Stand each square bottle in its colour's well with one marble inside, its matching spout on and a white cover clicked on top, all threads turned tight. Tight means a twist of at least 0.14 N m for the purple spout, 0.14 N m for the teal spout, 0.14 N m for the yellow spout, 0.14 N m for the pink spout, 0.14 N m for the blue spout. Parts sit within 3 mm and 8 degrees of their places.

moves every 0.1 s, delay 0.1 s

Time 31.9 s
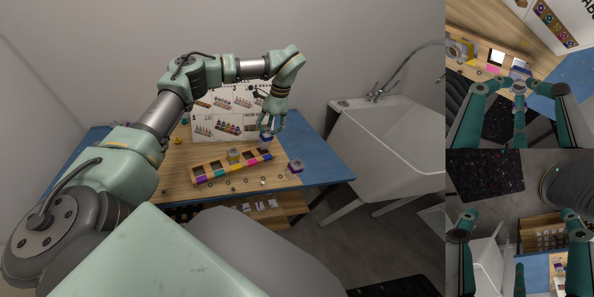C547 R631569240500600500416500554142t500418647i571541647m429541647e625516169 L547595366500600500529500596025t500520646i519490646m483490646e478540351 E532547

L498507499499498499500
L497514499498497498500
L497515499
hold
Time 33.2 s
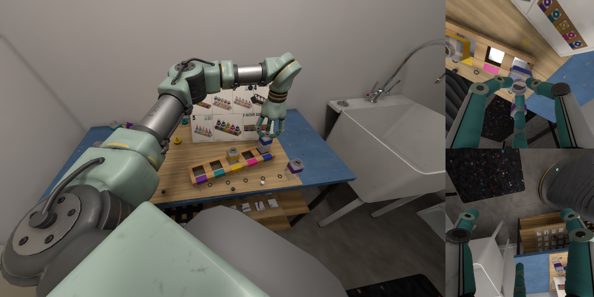C547 R631569240500600500416500554142t500418647i571541647m429541647e625516169 L547601366501600498526502597025t500520646i519490646m483490646e477544352 E532547

L498506500
L498506500
L498507500
L498507499
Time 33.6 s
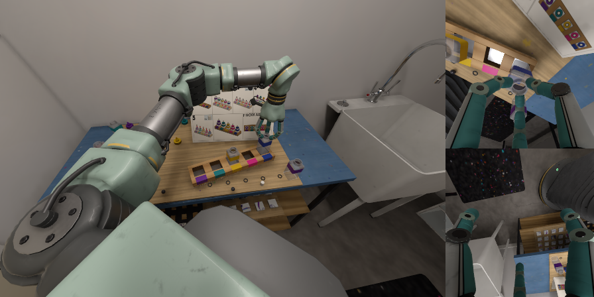C547 R631569240500600500416500554142t500418647i571541647m429541647e625516169 L547603366502600498526502597025t500520646i519490646m483490646e476545352 E532547

L499507499
L499507499
L499507499
L499507499
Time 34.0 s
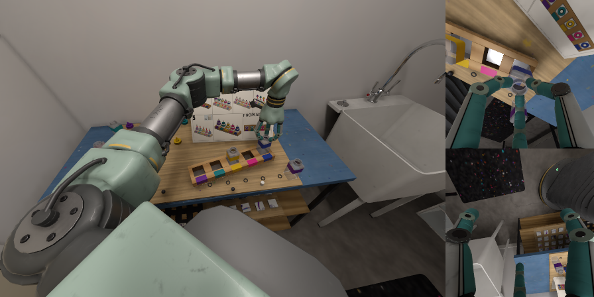C547 R631569240500600500416500554142t500418647i571541647m429541647e625516169 L547606366501600498526502597025t500520646i519490646m483490646e477547352 E532547

L498506500
L498506500
L498507500
L498507499
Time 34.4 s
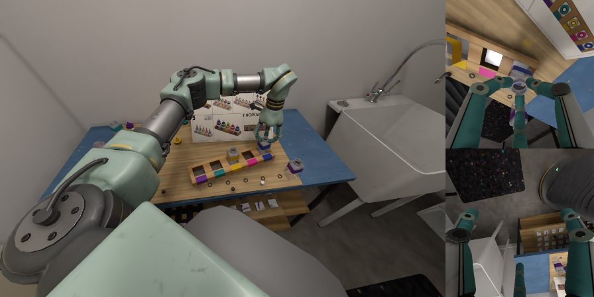C547 R631569240500600500416500554142t500418647i571541647m429541647e625516169 L547608366502600498526502597025t500520646i519490646m483490646e476548352 E532547

L499505499
hold
Lt501493496i491503496m509507495
Lt501492496i490504496m511508494
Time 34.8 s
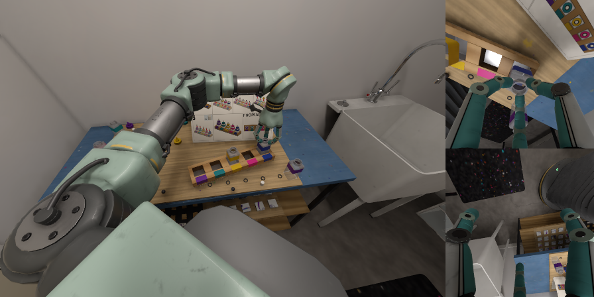C547 R631569240500600500416500554142t500418647i571541647m429541647e625516169 L547609366501600498526502597025t500520646i519490646m483490646e477549352 E532547

Lt501490495i489505495m512508493
L498500500t501492496i491504496m511507494
Lt501492497i492504497m510506495
Lt500497499i497502499m504503498
L498499500t500501500i501500500m499500500
L498498500t500502500i502499500m498499500
L498497500t500503500i503498500m498499500
L499489500t500504500i504498500m497498500
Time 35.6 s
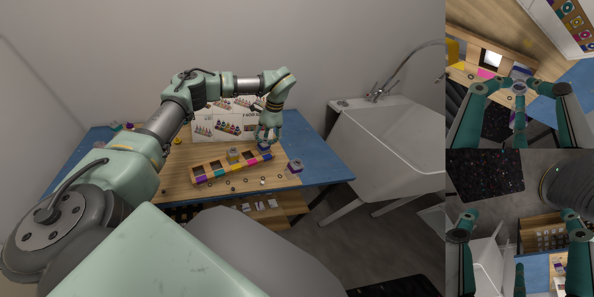C547 R631569240500600500416500554142t500418647i571541647m429541647e625516169 L547609366501600498526502597028t500522646i520489646m480490646e476549352 E532547

L500478498500501500500t500506500i505497500m495497500
L508467490501502500500m495497500
L519461479501503500500i502498501m497497500
L535465463501504500500
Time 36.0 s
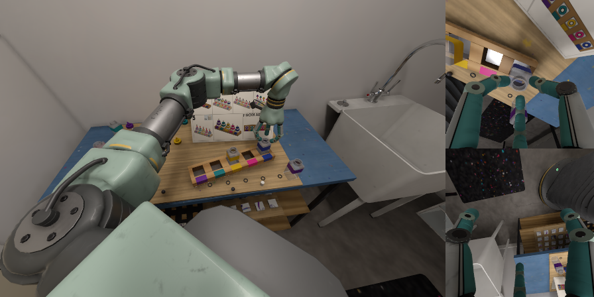C547 R631569240500600500416500554142t500418647i571541647m429541647e625516169 L548603365501600498527501596039t500528646i525486646m476487646e478544351 E532547

L548475450501504501500
L555491442501504501500
L557506440501503501500
L546520450501504500500
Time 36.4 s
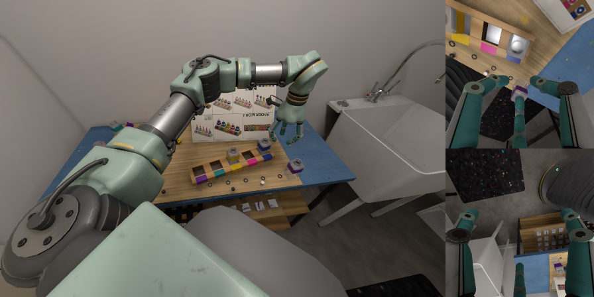C547 R631569240500600500416500554142t500418647i571541647m429541647e625516169 L560596353501600499531501595041t500528646i525485647m475486646e489540348 E532547

L532529464500504500500
L516525480
hold
L501506497
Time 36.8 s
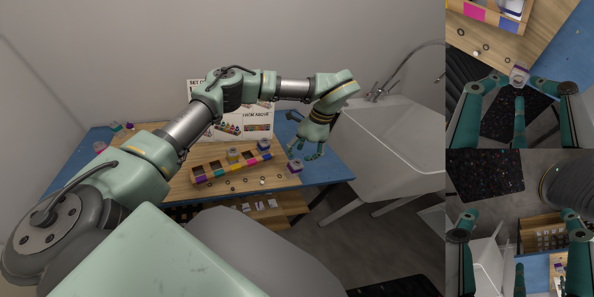C547 R631569240500600500416500554142t500418647i571541647m429541647e625516170 L572604340500600500535501594041t500528646i525485647m475486646e502545342 E532547

hold
hold
hold
L498503498501500500500
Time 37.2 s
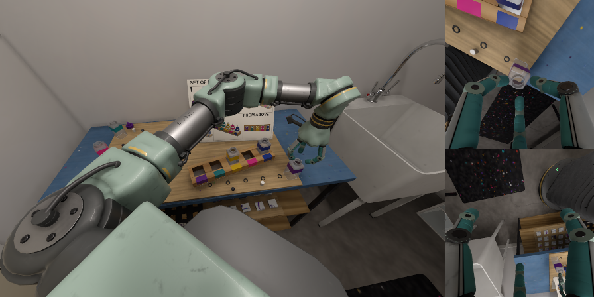C547 R631569240500600500416500553142t500418647i571541647m429541647e625516170 L573605339500600499535501594041t500528646i525485647m475486646e502546342 E532547

L497508496
L497513496
L498515497
L498513498
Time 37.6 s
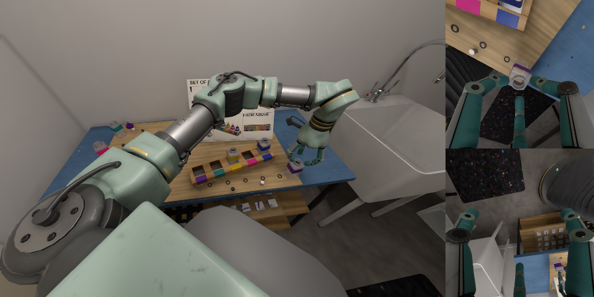C547 R631569240500600500416500554142t500418647i571541647m429541647e625516170 L573607338500600500535500594041t500528646i525485647m475486646e502547342 E532547

L498510499
L498506499
hold
hold
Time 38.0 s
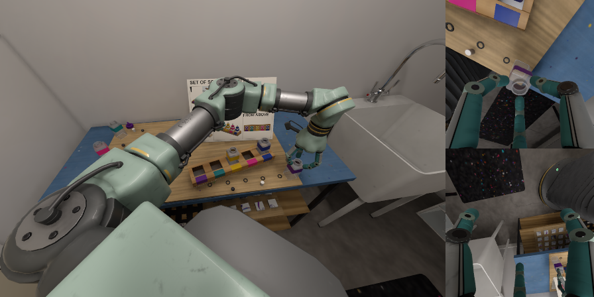C547 R631569240500600500416500554142t500418647i571541647m429541647e625516170 L573611338500600500535500594041t500528646i525485647m475486646e502550342 E532547

hold
hold
Lt500493500i496503500m504502500
Lt500491500
Lt500496500i496503500m504502500
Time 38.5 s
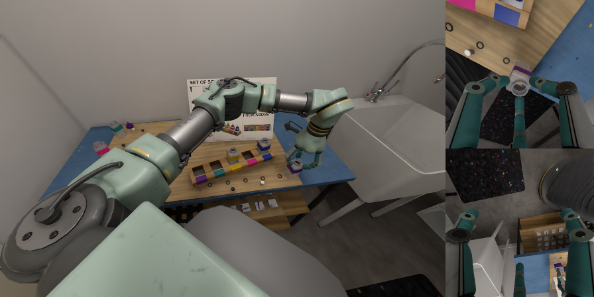C547 R631569240500600500416500554142t500418647i571541647m429541647e625516170 L573612338500600500535500594036t500525646i523486647m477486646e502550342 E532547

Lt500497500i496502500m504502500
Li496502500m504502500
Li496502500m504502500
Lt500497499i495503498m504503498
Lt500493497i490506495m509505495
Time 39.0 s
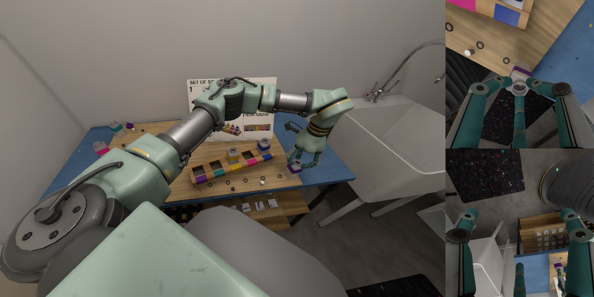C547 R631569240500600500416500554142t500418647i571541647m429541647e625516170 L573611338500600500535500594028t500521646i520489647m481489647e502550342 E532547

Lt500490495i486508492m513507493
hold
Lt500491496
hold
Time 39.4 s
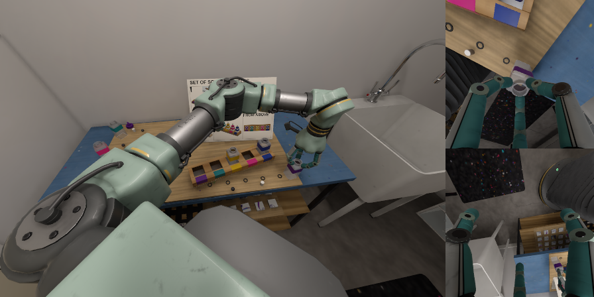C547 R631569240500600500416500554142t500418647i571541647m429541647e625516170 L573611338500600500535500594027t500520646i519489647m480489646e502550342 E532547

L499493500
L499484500
L496473500
L489464498500498500500e492483503
L473459497500496500500e477480510
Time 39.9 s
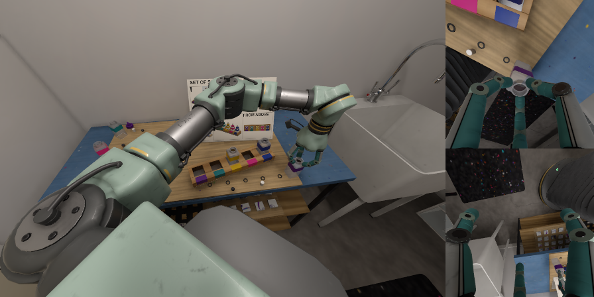C547 R631569240500600500416500554142t500418647i571541647m429541647e625516169 L573607338500600500535500594027t500520646i519489647m480489646e501546342 E532547

L454458496500495500500
L435462495500496500500
L422468494500497500500
L415474493500498500500
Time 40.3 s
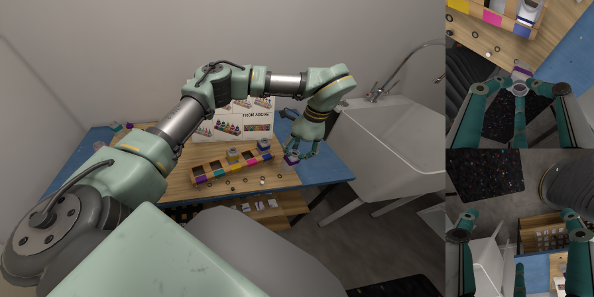C547 R631569240500600500416500554142t500418647i571541647m429541647e625516170 L559595337500600501530499595027t500520646i519489647m480489646e486540349 E532547

L412479493500498500500
L412484494
L411487494499498501500
L410490495499498501500
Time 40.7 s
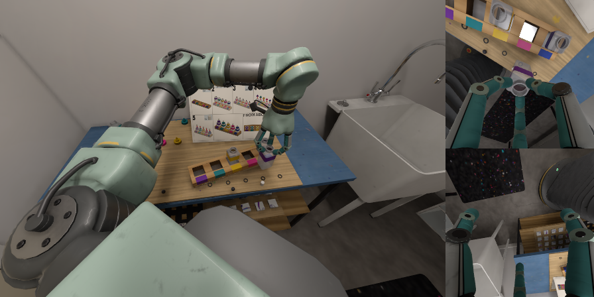C547 R631569240500600500416500554142t500418647i571541647m429541647e625516169 L537589336501600501529499596027t500520646i519489647m480489646e468538352 E532547

L410493497
L410498499499498501500
L410504501
L413512504500497501500
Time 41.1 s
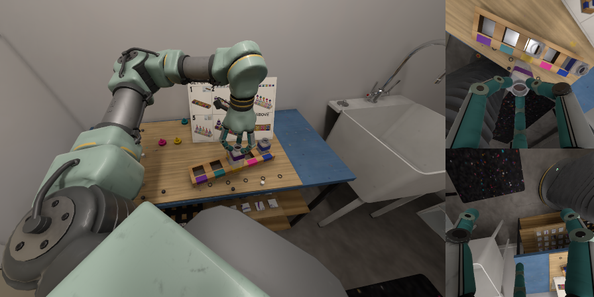C547 R631569240500600500416500554142t500418647i571541647m429541647e625516169 L510587335501600501527499596027t500520646i519489647m480489646e442538352 E532547

L418520507
L431527508500497501500
L449532507500497500500
L468528505500497500500
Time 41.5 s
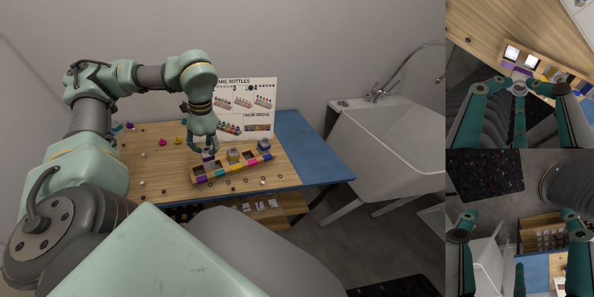C547 R631569240500600500416500554142t500418647i571541647m429541647e626516170 L484592337500600501524499597027t500520646i519489647m480489646e415542343 E532547

L484518502
hold
L498502499
hold
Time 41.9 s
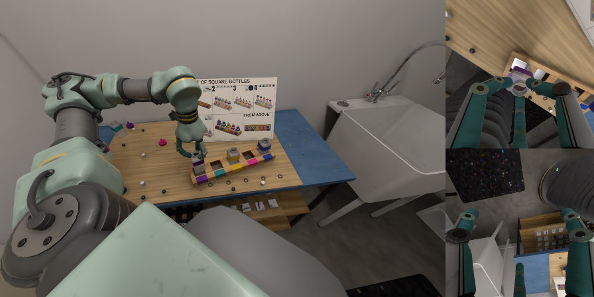C547 R631569240500600500416500554142t500418647i571541647m429541647e626516170 L476599338500600501522499598027t500520646i519489647m480489646e406547338 E532547

L499499499
hold
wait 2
L501499499
hold
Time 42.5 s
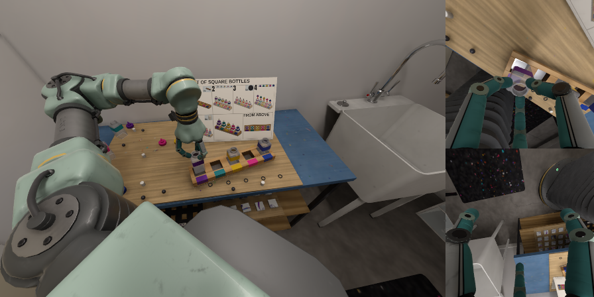C547 R631569240500600500416500554142t500418647i571541647m429541647e626516170 L476599338500600501522499598027t500520646i519489647m480489646e406547338 E532547

hold
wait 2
L499500500499501500500
L498502500497502500500
L497504500495504501500
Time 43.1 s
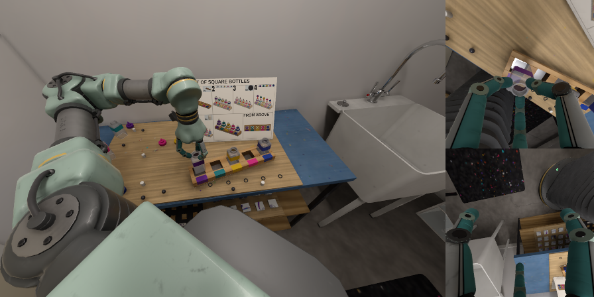C547 R631569240500600500416500554142t500418647i571541647m429541647e626516170 L477600338500600500522500598027t500520646i519489647m480489646e406547339 E532547

L497506500
L498506500
L499507499
L499507499
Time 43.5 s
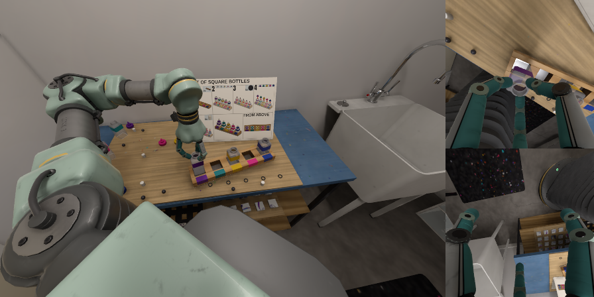C547 R631569240500600500416500554142t500418647i571541647m429541647e626516170 L476601338499600496525504597027t500520646i519489647m480489646e406548339 E532547

L499507499
L499507499
L499507499
L499507499
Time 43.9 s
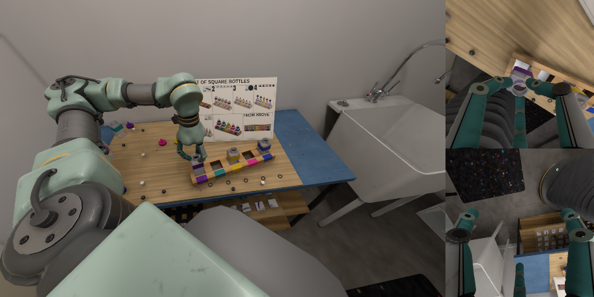C547 R631569240500600500416500554142t500418647i571541647m429541647e626516170 L476604338499600496525504597027t500520646i519489647m480489646e406549339 E532547

L499507499
L499507499
L500507499
L500507499
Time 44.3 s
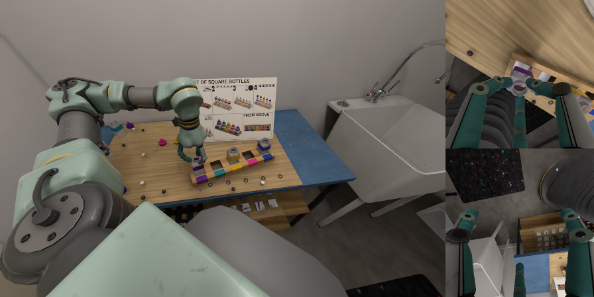C547 R631569240500600500416500554142t500418647i571541647m429541647e626516170 L476607338499600496525504597027t500520646i519489647m480489646e406550338 E532547

L499507499
L499506499
hold
hold
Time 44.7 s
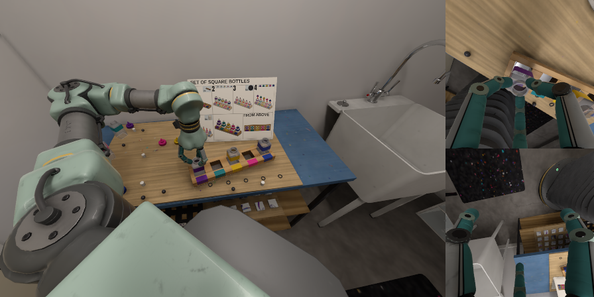C547 R631569240500600500416500554142t500418647i571541647m429541647e626516170 L476609338499600496525504597027t500520646i519489647m480489646e406551339 E532547

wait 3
Lt500493497i489507494m511506495
L499499500t500500499i496503497m504502497
L499498500t500507501i504498500m497497500
L499496500t500509501i506497500m495496500
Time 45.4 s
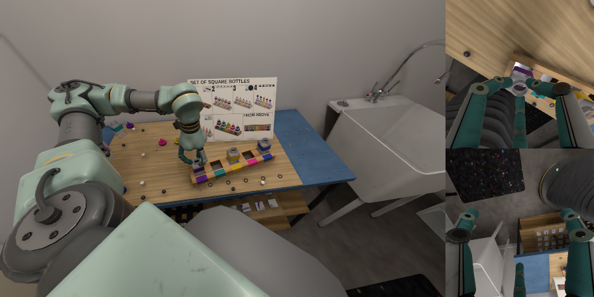C547 R631569240500600500416500554142t500418647i571541647m429541647e626516170 L476609338499600496525504597027t500520645i519489646m480490646e406551339 E532547

L500490499t500509501i507496500m494495501
L500483499t500504501i504498501m496497501
L499477499i501499500m498499500
L499475500t500499500
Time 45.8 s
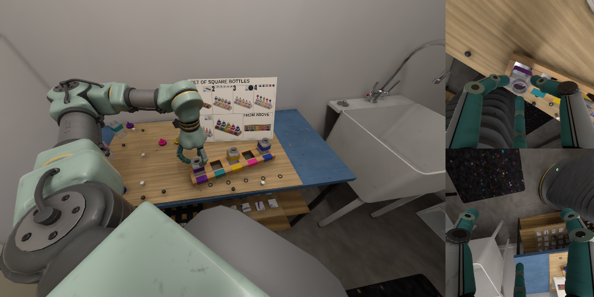C547 R631569240500600500416500554142t500418647i571541647m429541647e626516170 L476606338499600496525504597043t500530647i526485647m475485647e406549338 E532547

L499481500
hold
L499495499
hold
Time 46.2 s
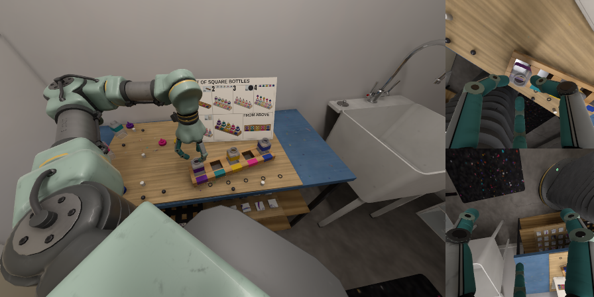C547 R631569240500600500416500554142t500418647i571541647m429541647e626516170 L476601338499600496525504597042t500529647i525485646m475485646e406548339 E532547

hold
hold
B499500501
B492500511
B480500528
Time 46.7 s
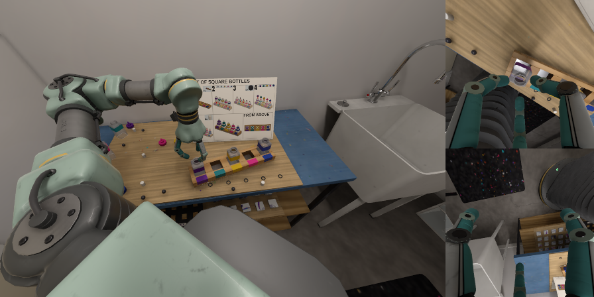C547 R631569240500600500416500554142t500418647i571541647m429541647e625516169 L476601338499600496525504597042t500529647i525485646m474485646e406548339 E532547

B467500546
B461500555
B462500553
B471500540
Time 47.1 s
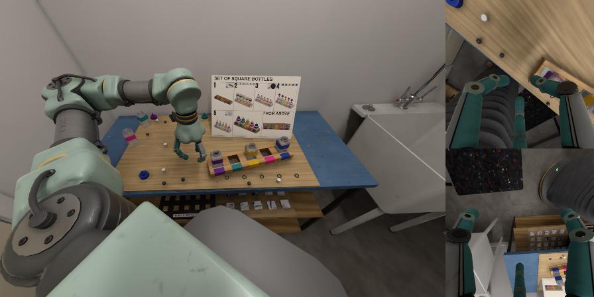C547 R631569239500600500415500553142t500418647i571541647m429541647e626516168 L475601337499600496525504597042t500529647i525485646m474485646e409548341 E532547

B485500521
hold
hold
hold
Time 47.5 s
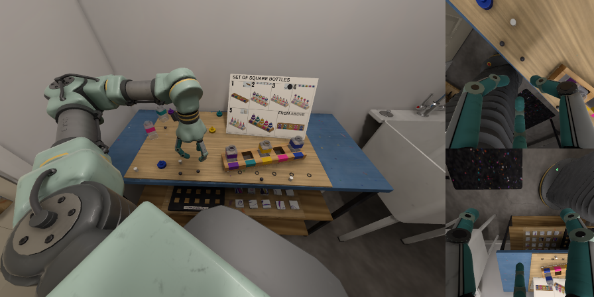C547 R632569240500600500416500554142t500418647i571541647m429541647e626515171 L476601339500600496525504597042t500529647i525485646m474485646e407548340 E532547

hold
hold
hold
hold
